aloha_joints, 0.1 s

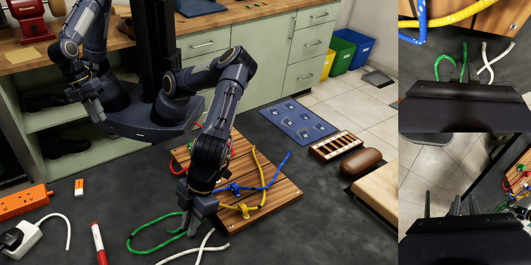R joints 85 -39 102 110 46 60 -11, 358 43 970, 12 40 -91, -16 91 38, 20. L joints 50 41 46 69 -39 61 -42, 579 447 880, 32 -12 -94, 54 84 7, 16. Torso joints 416. Camera 979 638 1558, -72 -28 -64, -36 93 -1
[0.879, 0.711, 0.799, 1.198, -0.678, 1.073, -0.726, 0.14, 1.488, -0.682, 1.777, 1.920, 0.808, 1.055, -0.185, 0.18, 0.416]

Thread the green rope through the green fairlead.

[0.879, 0.717, 0.796, 1.203, -0.680, 1.064, -0.724, 0.00, 1.489, -0.683, 1.777, 1.920, 0.808, 1.056, -0.185, 0.18, 0.416]
